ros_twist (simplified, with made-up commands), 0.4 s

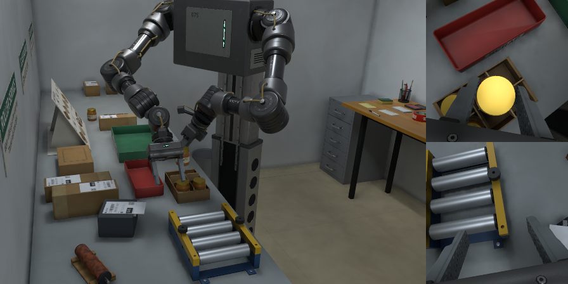R 525 171 975, 33 55 -77, 86 -51 0, 74. L 291 20 977, 11 -52 -85, -98 -21 0, 46. Base. Camera 1436 1001 1570, -75 -55 -35, -60 80 4

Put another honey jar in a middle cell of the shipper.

right_twist: {linear: {x: 0.000, y: 0.000, z: 0.000}, angular: {x: 0.00, y: 0.00, z: 0.00}}
right_gripper: {position: 0.074}
left_twist: {linear: {x: 0.039, y: 0.000, z: -0.103}, angular: {x: 0.00, y: 0.00, z: 0.00}}
left_gripper: {position: 0.037}
cmd_vel: {linear: {x: 0.000, y: 0.000}, angular: {z: 0.000}}
